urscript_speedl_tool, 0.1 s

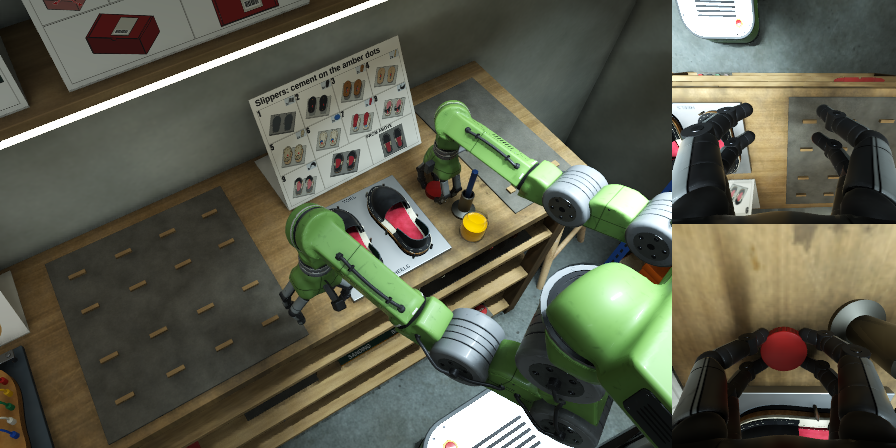R 254 1176 872, 0 100 0, 54 0 -84, 31, tips 20 -23 145, 18 24 146, -18 26 146, -18 -26 146. L -42 1012 476, -2 100 -2, -87 -3 -50, 71, tips 19 44 147, 18 -43 147, -18 -43 146, -18 43 147. Base. Camera 1192, 0 84 54, 100 0 0

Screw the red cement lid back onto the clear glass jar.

speedl(in_tool([-0.049, 0.030, -0.099, -0.01, 0.09, -0.08]), a=5) # right
rq_move(222) # right
set_thumb([0.000, 0.000, 0.000]) # right
set_index([0.000, 0.000, 0.000]) # right
set_middle([0.000, 0.000, 0.000]) # right
set_ring([0.000, 0.000, 0.000]) # right
speedl(in_tool([-0.049, -0.120, 0.062, -0.67, 0.12, 0.71]), a=5) # left
rq_move(111) # left
set_thumb([0.000, 0.000, 0.000]) # left
set_index([0.000, 0.000, 0.000]) # left
set_middle([0.000, 0.000, 0.000]) # left
set_ring([0.000, 0.000, 0.000]) # left
set_base([0.000, 0.000, 0.00])
